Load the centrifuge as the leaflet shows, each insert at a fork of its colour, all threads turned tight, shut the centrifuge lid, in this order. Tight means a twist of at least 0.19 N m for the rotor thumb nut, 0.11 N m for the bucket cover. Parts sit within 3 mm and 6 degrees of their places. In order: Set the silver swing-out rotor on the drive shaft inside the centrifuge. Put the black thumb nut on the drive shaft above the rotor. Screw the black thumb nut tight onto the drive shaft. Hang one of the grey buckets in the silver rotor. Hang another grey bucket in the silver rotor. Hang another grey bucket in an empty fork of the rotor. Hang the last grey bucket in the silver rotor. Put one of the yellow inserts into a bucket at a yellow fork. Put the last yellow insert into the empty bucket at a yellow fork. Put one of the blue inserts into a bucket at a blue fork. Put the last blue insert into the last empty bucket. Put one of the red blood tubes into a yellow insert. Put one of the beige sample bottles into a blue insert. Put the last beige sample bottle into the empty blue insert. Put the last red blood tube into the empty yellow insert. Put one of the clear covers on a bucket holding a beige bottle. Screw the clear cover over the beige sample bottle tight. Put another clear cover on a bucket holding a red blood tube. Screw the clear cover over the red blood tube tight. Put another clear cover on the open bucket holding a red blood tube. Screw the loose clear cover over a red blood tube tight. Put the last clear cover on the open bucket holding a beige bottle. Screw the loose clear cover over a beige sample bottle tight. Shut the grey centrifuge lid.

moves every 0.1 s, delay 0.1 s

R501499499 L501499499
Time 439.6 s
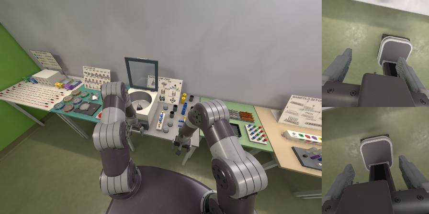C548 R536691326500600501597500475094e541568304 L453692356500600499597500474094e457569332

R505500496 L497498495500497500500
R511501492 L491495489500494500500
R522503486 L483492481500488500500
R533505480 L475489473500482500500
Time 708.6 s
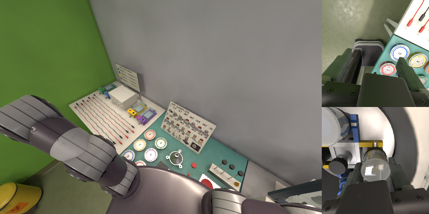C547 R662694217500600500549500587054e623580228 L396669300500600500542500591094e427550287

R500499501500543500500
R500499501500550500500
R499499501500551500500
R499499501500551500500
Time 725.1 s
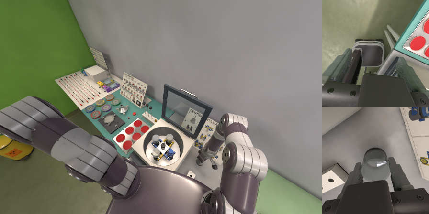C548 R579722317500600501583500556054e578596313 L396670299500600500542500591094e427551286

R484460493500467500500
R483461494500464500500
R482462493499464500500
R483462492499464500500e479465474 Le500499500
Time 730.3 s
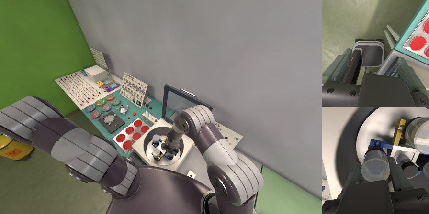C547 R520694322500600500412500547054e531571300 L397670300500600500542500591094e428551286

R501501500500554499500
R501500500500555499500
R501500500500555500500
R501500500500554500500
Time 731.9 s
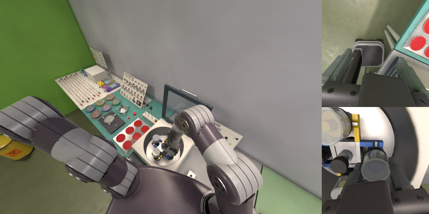C547 R520694322500600500581500442054e531572301 L397670299500600500542500591094e428551286

R502501500500554500500
R501500499500553500500
R501501499500553500500
R501501499500554500500
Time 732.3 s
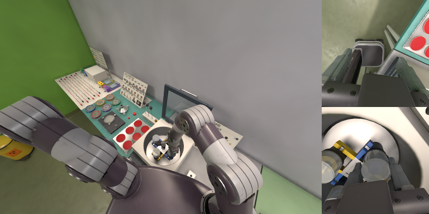C547 R520694322500600500513500401054e531572301 L397670299500600500542500591094e428551286

R501500499500553500500
R501501499500549500500
R501501500500543500514
R501501500500525500500
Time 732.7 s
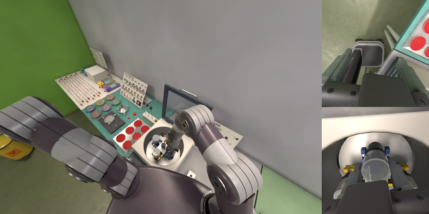C547 R520694322500600500439500421054e531572301 L397670299500600500542500591094e428551286

R501500500500508500500
hold
R500499499500496500500
R500499499500479500500
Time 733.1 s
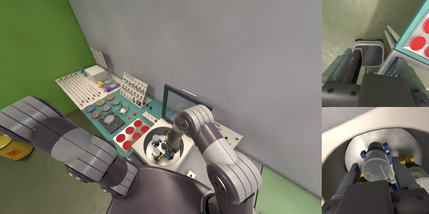C548 R520694322500600500422500437068e531572301 L397669299500600500542500591094e428551286

R501499499500460500500
R501499499500451500500
R501500499499449500500
R501500499499449501500
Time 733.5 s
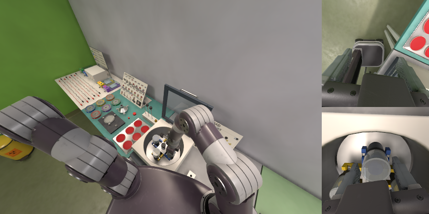C548 R520694322500600500463501407068e530572301 L397670299500600500542500591094e428551286

R501499499500449501500
R501499499500449501500
R500499499500449500500
R501500500500449500500
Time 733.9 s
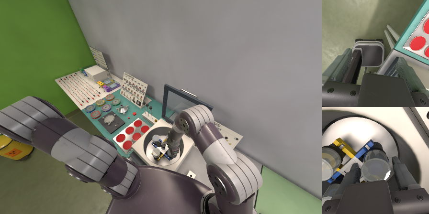C548 R520694322500600500539500408068e531572301 L397670299500600500542500591094e428551286

R501500500500449500500
R501499500500449501500
R500499499500448501500
R501499499500448500500
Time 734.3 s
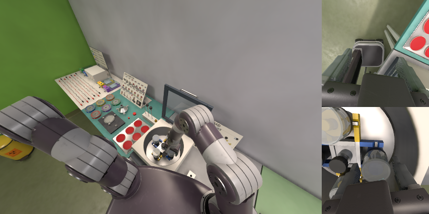C548 R520694322500600500592500461068e531572301 L397670299500600500542500591094e428551286

R501499499500449500500
R500499499500449500500
R501500500500449500500
R501500500500449500500
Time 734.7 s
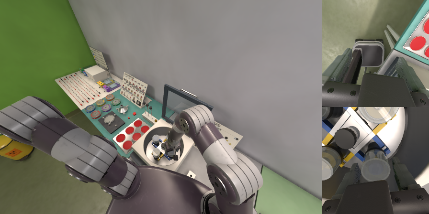C548 R520694322500600500592500538068e530572301 L397670299500600500542500591094e428551286

R501499499499449500500
R501499499499449500500
R501499500500449501500
R501499500500449501500
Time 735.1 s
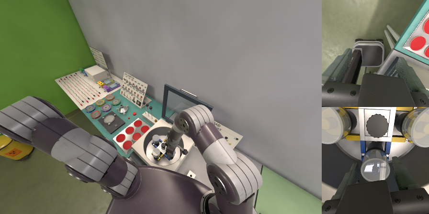C548 R520694322500600500539500592068e530572301 L397670299500600500542500591094e428551286

R501500499500449500500
R500500499500450500500
R500499499500456501482
R501499499500473501500
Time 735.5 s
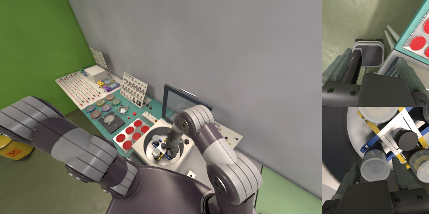C548 R520694322500600500464500593068e530572301 L397670299500600500542500591094e428551286

hold
hold
hold
hold
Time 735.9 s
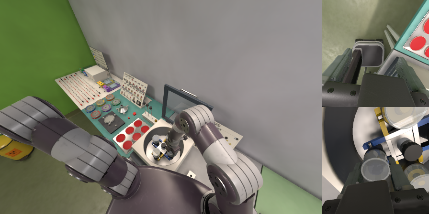C548 R520694322500600500443500582054e531572301 L397670299500600500542500591094e428551286

hold
R501500500500522500500
R501500500500545499500
R501500499500553499500
R501500499501553500500
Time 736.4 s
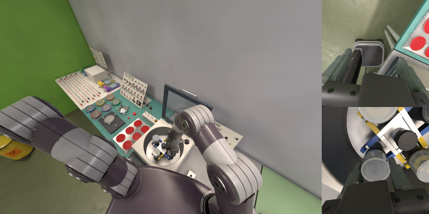C547 R520694322500600500473500596054e531572301 L397670299500600500542500591094e428551286

R501500499501553500500
R501500499500554499500
R500500499500554499500
R500500499500554500500
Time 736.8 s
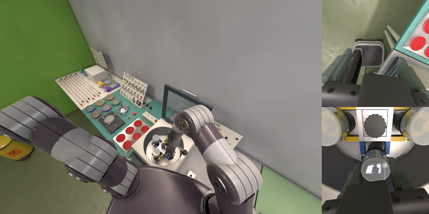C548 R520694322500600500560500580054e530572301 L397670299500600500542500591094e428551286

R501500499500554500500
R501500500500554500500
R501500500500554500500
R501500499500554500500
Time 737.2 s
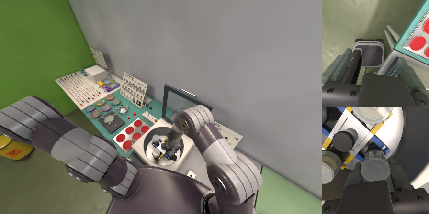C547 R520694322500600500598500521054e530572301 L397670299500600500542500591094e428551286

R501500499501554500500
R501500499500554500500
R501500500500554500500
R501500500500554500500
